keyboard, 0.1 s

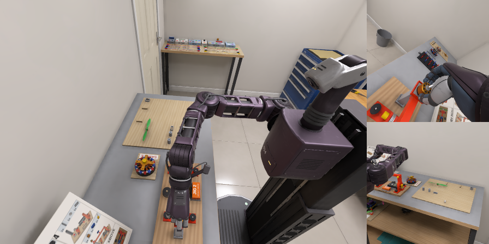R 19 568 196, -2 100 -1, -3 -1 -100, 26, tips 13 20 104, 20 58 105, 5 59 105, -9 33 56, -18 33 50. Base. Camera 1614, 3 66 75, 100 -4 0

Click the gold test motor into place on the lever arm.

> x18 thumb 1 6 -2 index 0 -1 -1 middle 0 -4 -2 ring 0 0 -1 little 0 0 -1
